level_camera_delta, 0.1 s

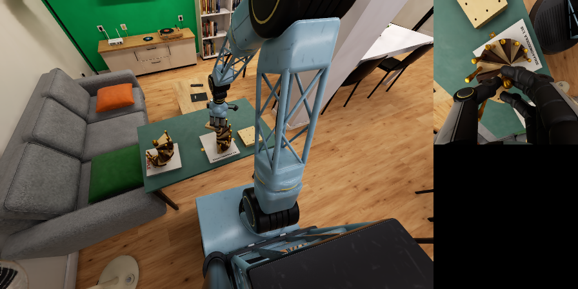R 12 660 595, 0 100 1, -19 1 -98, 22, tips 0 -20 177, 30 -2 169, 0 25 178, -30 -2 169. Base. Camera 1639, 0 83 56, 100 0 0

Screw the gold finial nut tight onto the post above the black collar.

R499500497499543500484t500523490i500500500m500483495r500500500 B500500500
